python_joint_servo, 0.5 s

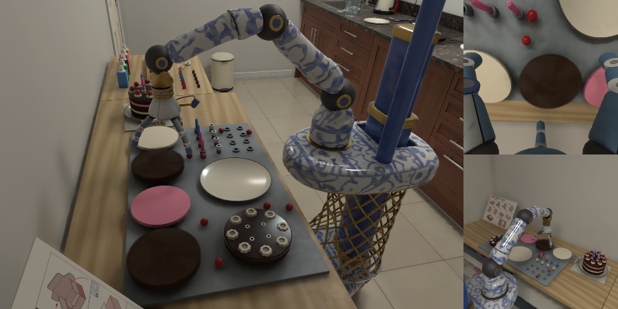R joints 5 41 15 70 -10 71 -55, 619 35 107, -1 0 -100, 44 90 0, 142, tips 0 -98 136, 84 49 136, -84 49 136. Torso joints 494. Base. Camera 624 943 645, -18 -82 -55, -98 21 2
arm.servo_j([0.090, 0.721, 0.259, 1.216, -0.173, 1.239, -0.953])
arm.gripper.move(0.142)
arm.move_thumb(0.000, -0.098, 0.136)
arm.move_index(0.084, 0.049, 0.136)
arm.move_middle(-0.084, 0.049, 0.136)
torso.move(0.494)
base.move(0.000, 0.000, 0.000)

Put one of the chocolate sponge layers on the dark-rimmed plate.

arm.servo_j([0.012, 0.884, 0.238, 0.980, -0.184, 1.296, -0.875])
arm.move_index(0.085, 0.049, 0.136)
arm.move_middle(-0.085, 0.049, 0.136)
